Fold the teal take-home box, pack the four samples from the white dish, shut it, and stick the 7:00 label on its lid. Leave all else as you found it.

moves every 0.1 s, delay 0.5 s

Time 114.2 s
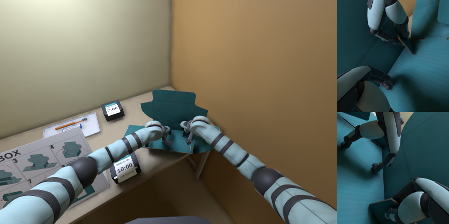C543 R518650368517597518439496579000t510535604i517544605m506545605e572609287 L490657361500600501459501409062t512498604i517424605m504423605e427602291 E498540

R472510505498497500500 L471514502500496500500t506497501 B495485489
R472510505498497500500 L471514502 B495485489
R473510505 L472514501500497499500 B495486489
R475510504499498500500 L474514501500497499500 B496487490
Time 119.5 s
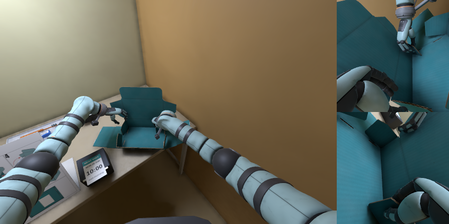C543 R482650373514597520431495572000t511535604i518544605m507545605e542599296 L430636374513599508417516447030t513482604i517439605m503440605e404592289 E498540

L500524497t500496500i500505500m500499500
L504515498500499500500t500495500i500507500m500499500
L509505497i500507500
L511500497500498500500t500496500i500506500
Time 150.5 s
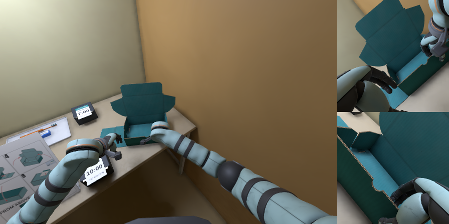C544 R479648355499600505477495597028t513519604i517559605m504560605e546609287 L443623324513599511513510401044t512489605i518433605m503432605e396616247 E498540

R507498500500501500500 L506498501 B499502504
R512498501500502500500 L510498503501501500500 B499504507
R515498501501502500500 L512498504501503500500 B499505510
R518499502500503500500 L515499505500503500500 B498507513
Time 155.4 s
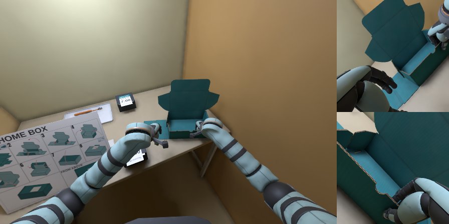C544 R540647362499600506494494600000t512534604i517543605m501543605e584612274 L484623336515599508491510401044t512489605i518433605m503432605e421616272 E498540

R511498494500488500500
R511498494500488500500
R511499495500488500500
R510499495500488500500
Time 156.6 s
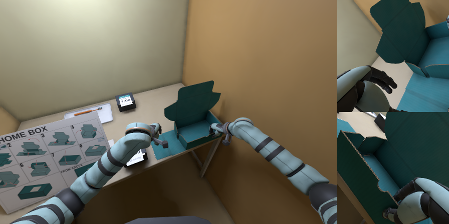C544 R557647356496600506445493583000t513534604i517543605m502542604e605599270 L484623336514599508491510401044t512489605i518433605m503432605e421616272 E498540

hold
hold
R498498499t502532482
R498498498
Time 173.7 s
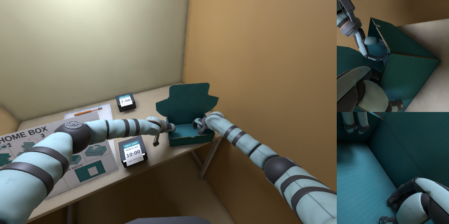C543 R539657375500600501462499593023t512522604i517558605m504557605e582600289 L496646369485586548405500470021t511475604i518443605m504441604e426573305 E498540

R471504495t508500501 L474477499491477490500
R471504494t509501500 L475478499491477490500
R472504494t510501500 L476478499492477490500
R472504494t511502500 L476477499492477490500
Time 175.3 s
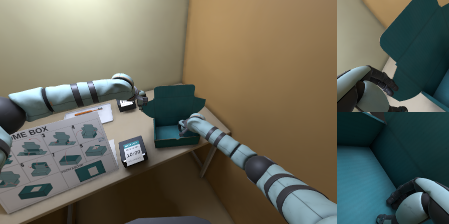C543 R516657372500600500462500593024t517521605i518557606m504558605e569603292 L463604372511599501495502400030t512482604i518440605m504439605e401552300 E498540

Rt496500500i500501500
hold
Rt496499500
Rt495499500 L501499499
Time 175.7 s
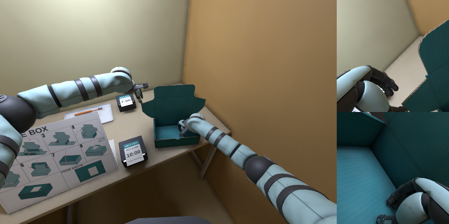C543 R516657372500600500462500593024t516521605i518557605m504558605e569603291 L460603382523597504521499402030t512482604i518440605m504439605e405553302 E498540

L502499497
Rt495499500
Rt494499500
hold
Rt494499500
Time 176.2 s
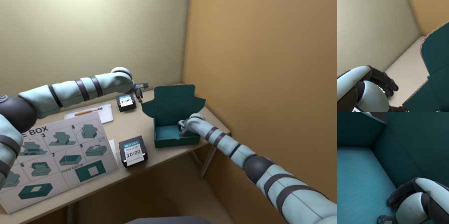C543 R516657372500600500463500593024t515521604i518558605m504558605e569603291 L461603382522597504521500402030t512482604i518440605m504439605e405553302 E498540

R503503499
R507498500500501499500t495499500 L506506502500501500500
R512494500500502500500 L512516505500503500500
R509497500500502500500t501499500 L509525503
R504504499t504500500 L504529499
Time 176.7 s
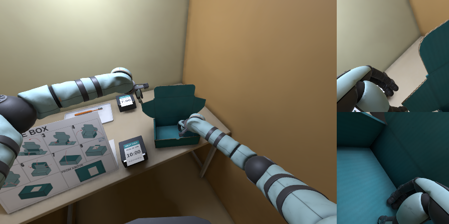C543 R516657372500600500463500593024t513521604i518558605m504558605e569603291 L461603381522597505521500402030t512482604i518440605m504439605e405553302 E498540

R500509498 L500523491501500500500
R499511497 L499512485
R500512497500500500500t504501500 L500505482e490500496
R500512498i500499500 L502503481500500499500e489498496
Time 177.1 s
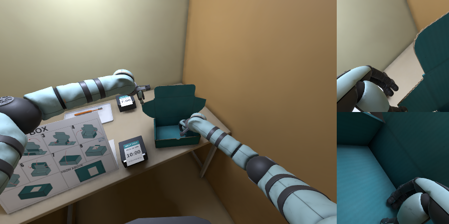C544 R519657371500600500465500594025t509520604i518558605m504558605e571603290 L464610382522597503518499402030t512482604i518440605m504439605e408557302 E498540

Rt506501501 L506502480500500498500
Rt507501501 L511502479501500496500
Rt508502501 L517503481505499496500
L522504484509498496500i499502500m500501500
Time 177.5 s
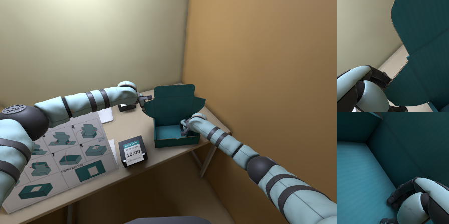C543 R519658373500600501465499594025t509521604i517558605m504558605e570604292 L464617379522597505518501402030t512482604i518440605m504439605e405561302 E498540

Rt509502501i501499501m500500501 L525504488513499497500i500504500
Rt510503501 L528504494516499499500i500505500
Rt511503501 L529503503517498503500i501505500
L528502509517497506500i501505500e531519508
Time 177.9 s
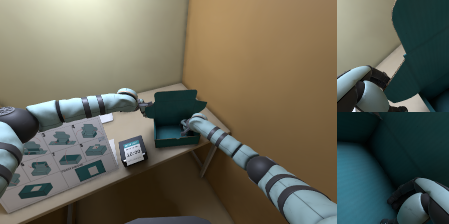C543 R519657373500600500465500594025t509520604i517558605m504558605e570603292 L467618370526596507519502402031t512482604i518437605m503439605e402562300 E498540

Rt512503500 L525502515516495507500i501504500e534514508
L521501519514495508500
Rt512503500 L516502521511496508500
Rt512503500 L512503521509496506500i501499500
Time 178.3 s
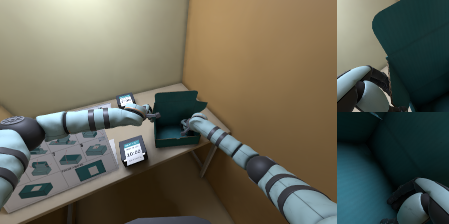C543 R520657373500600501465500594025t509520604i518557606m504557605e570603292 L478619367527592528522522405031t513482604i517437606m504440605e407571301 E498540

Rt511503500 L508503521507497505500
Rm500500499 L505504520506498505500i501497500
Rt506503499i500500499 L504504520505499504500
Rt504502499 L503504519504499503500i500497500m500499500
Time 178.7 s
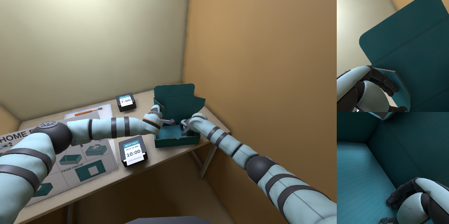C543 R519657373500600501465499594024t511520605i518558606m504558606e570603292 L487620374515586549524545414028t513482604i517443605m504440605e421577304 E498540

Rt502501500 L502503512503499502500
Rt500500501i500499500 L500501503501500501500
R500512498t499499501 L495496486495502496500i500496501e480495501
Rt498498501i500498500 L489491469489504492500i500495501e459491499
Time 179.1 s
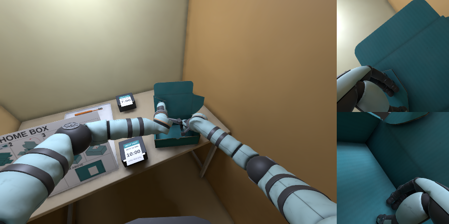C543 R519657373500600501465499594023t518522605i518558606m503557605e570603292 L490622383506581558524556420028t513482604i518441605m503440605e431579305 E498540

Rt496497501 L478490465485505490500e447488495
R501509498t495497501 L468492469481506489500i500497500e443482491
R502490495t494496502i501499501m500500501 L460495481478507493500e448474490
R502465493t494496502 L457496491478506498500e458469491
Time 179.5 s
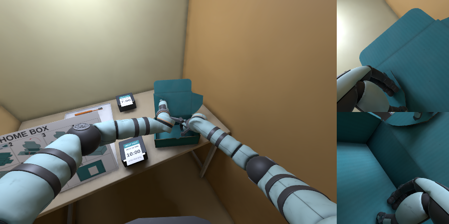C543 R519657373499600500465499594021t519524604i518558605m504557605e570603292 L491622386504579561523558422028t513482604i518442605m503440605e431578305 E498540

R502444492t497498500 L469495479486504500500i500501500e467477490
R504438490t499501499i500501500 L487496462493503501500i500502500
R513438494500500501500 L511505464491507505500
R525440502499500502500 L532517477485512510500
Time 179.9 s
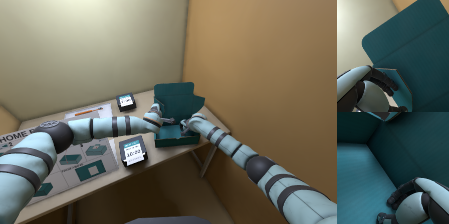C543 R519657372500600500465500594022t517523604i517558605m504557605e572603291 L481620371521590539523534409031t513482604i518438606m503439605e408571301 E498540

R535444509498499504500 L543524499486515513500i500501500
R542448515498500505500 L545527516491516514500
R539455524498506506500 L535531522496513511500
R531462533498512508500 L521536521499509507500
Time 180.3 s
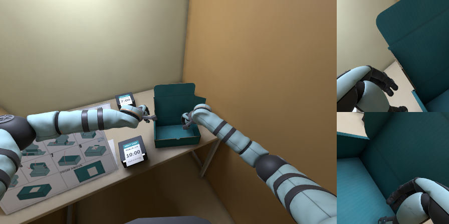C544 R521634368500600500465500594024t513521605i518557606m503557606e580598291 L471619359522595520516517403030t513482604i518438605m503439605e400564297 E498540

R516475541498518510500 L508540515501505504500e532522499
R504488545498522510500 L499543510e524524495
R499496530499516506500 L497541507e520525493
R498499510 L497536504e518523492
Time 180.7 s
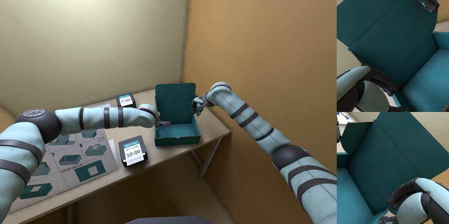C544 R536611374493600498466499594024t513521605i518558606m503557606e588587295 L487631360505600500493500400030t513482604i518439605m503439605e421568305 E498540

R499500500501502500500 L499527501
L500518499
L499514496t500500501
Li501498501
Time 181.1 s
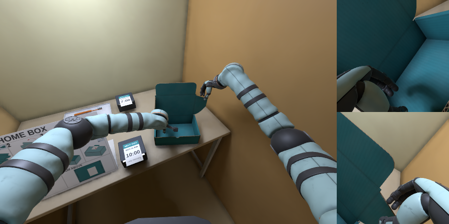C544 R542602392478598498492501600024t513521605i518558606m503557606e580578303 L491649367499600499487499401030t513482604i518440605m503439605e433578304 E498540

Lt501500501i501501500m500501500
Lt501496500i500504500m500503500
Lt501493499i500505499m500504499
R500499501 Lt501493499
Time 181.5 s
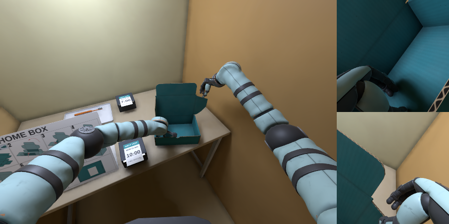C543 R542602393478597499496500600024t513521605i518558606m503557606e579579304 L491657370500600501487501401029t512481604i517440605m503439605e436582303 E498540

R501499502 Lt501494500m500502500
R501500503 Lt501496500i501503500
R500500503 Lt501497500m500499501
Lt501498500i501502500
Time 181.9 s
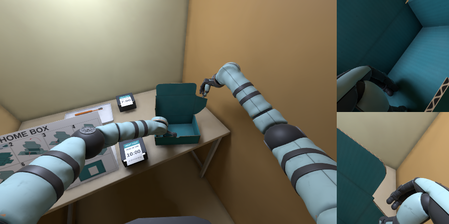C543 R542603394478597499496500600024t513521605i518558606m503557606e579579305 L491657370500600500487500401028t512481604i517440605m503439605e437582304 E498540

Lt501499500m500498500
L499514498i501501500
R502502501500501500500t500497500i500503500m500503500
R507508500500504500500 Lt501497500i500502500
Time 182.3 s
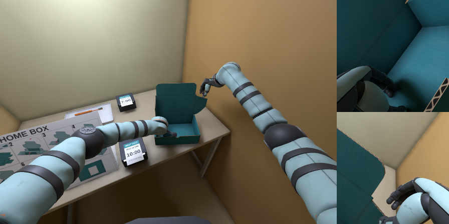C543 R542603394478597499496500600024t513521605i518558606m503557606e579578305 L491657370500600500487500401027t512480604i517440605m503442605e437582304 E498540

R510517500500505500500 Lt501494500i500504500m500500501
R507527500 L499513498t501493500i500505500m500501500
R502530499500501500500
R501523494 Li501504500
R502513487 Lt501495500i501503500
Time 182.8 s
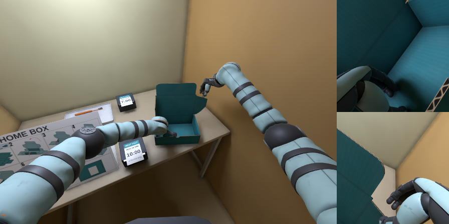C543 R543604394478597500497500600026t512520605i518559606m503559606e580579304 L491657370500600500487500401027t512481603i517440604m503441604e437582304 E498540

R502505483 Lt501496500i501502500m500499500
R501501480499500501500 Lt501497500
R497500478500500503500 Lt501498500i500501500
R491501477501500504500
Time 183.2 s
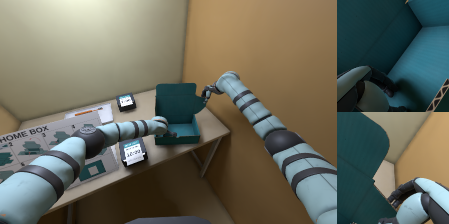C543 R545615393478597501501500600030t512518605i518561606m503560606e581585301 L491657370500600500487500401027t512481604i517441605m503442604e437582304 E498540

R486503479505501505500m500499499 Lt501497500
R481504482509501506500i499497499 Lt501495500i501502500
R476504486513501505500
R473504491516502503500 Lt502494500i501503500
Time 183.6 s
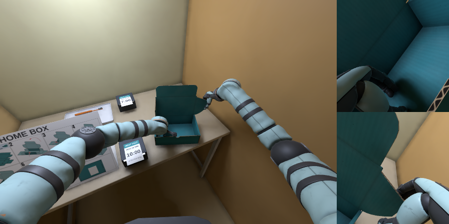C543 R546617385477597501501499600030t512518605i518561606m503561606e587591295 L491657370500600500487500401027t512481604i517441605m503441604e437582304 E498540

R472504498517503500500i500496500
R472504505518504497500m500497500
R475504512516504495500m500496499 Lt501495500
R475505516514504494500i501500500m500498500
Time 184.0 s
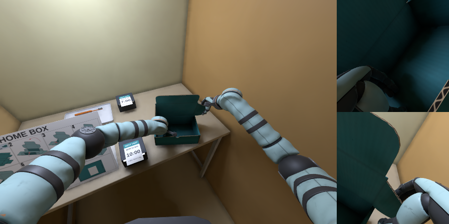C543 R539618376470595512504488599031t512518605i517563605m503562605e590599286 L491657370500600500487500401028t512482604i517441604m503441604e436582304 E498540

R475506519512505493500i500502500m500501500e472507507
R477507521510505493500i500502500 Lt503495500i501502501
R479511523507504492500 Li501501501
R479516525505503491500 Lt503497500
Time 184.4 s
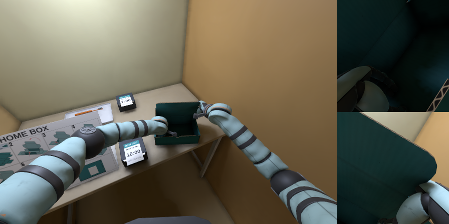C543 R529619377472588538508463593029t512518605i517559605m503561605e582608282 L491657371500600500487500401028t512481604i517441604m503441604e436582304 E498540

R478521528504504491500 Lt503499500i502502501
R496505506498500499500 L496504507499500499500 B500500500
hold
Lt502499500
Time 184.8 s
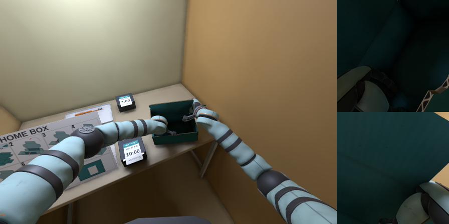C543 R522618385476581553511448584030t512518605i517560605m503561605e573609287 L489656372499600502488502401027t510480604i516441604m503441604e434582306 E498540

hold
hold
R503499500501502497500 L500506497t501498500i500497501m500499501
R509499503 L500508498i501497501
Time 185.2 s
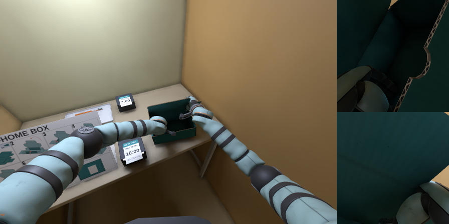C543 R522617386473580553510447584030t512518605i517560605m503561605e575608285 L489655372500600503488503401024t512480604i517444604m503441604e434581304 E498540

R512498503 L500510498t500501501
R513497503499500500500 L500510498
R514497505496499505500e515488505 L499511498t501502501
R515496508493497510500e518483508 L498511498i500498500
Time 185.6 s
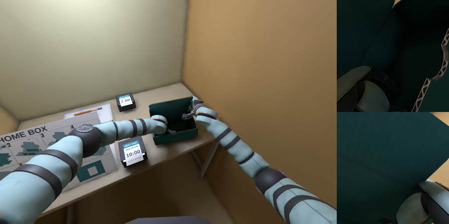C543 R523617385475580554511447584030t512518605i517560605m503561605e575609284 L490655371500600503488503401023t513479604i517444604m503441604e435581303 E498540

R516497509490496514500e519481508 L498513498
R515499509489495516500 L498515498
R515503509488495516500
R516506509488495516500
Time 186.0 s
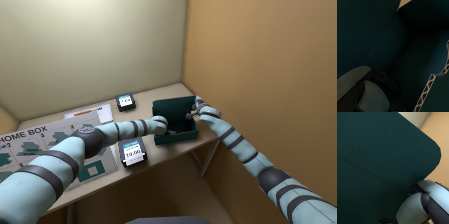C543 R529617387474581553511448585030t512518605i517560605m503561605e581606285 L490657371500600502488502401025t511479604i518442605m503440605e436582303 E498540

R516509509489495516500
R514512510489496515500
R508515512491499513500
R501517513493502511500
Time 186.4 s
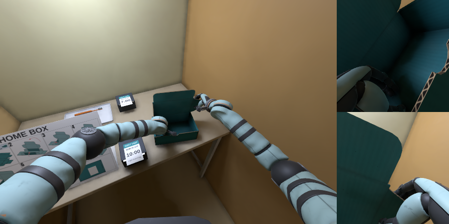C543 R535616391453580538515464592030t512518605i517561605m503561605e589597289 L490657372500600502487502401025t511478603i518440605m503439605e437582304 E498540

R497512509
hold
Lt502503501
hold
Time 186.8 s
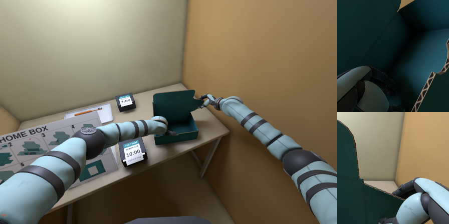C543 R541620394434571523515484597030t512518605i517561605m503561605e590590293 L490657372500600502487502401025t511478603i518440605m503440605e437582304 E498540

hold
Lt502502501
R499501502 Lt502499501i500501500m500501500
R498502502 Lt502498501i500502500
